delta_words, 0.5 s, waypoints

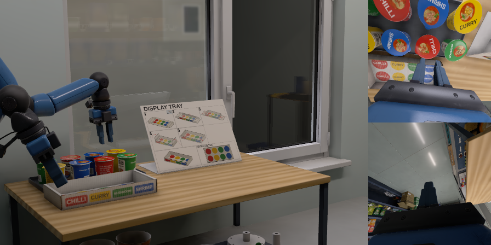R -307 335 1247, 42 90 12, -29 0 96, 0. L -303 371 1970, 7 100 6, 85 -9 51, 24. Base. Camera 1357, 0 16 99, 100 2 0

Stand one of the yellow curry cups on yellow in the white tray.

R away 1 open 1 L down 1 away 1 B497523500
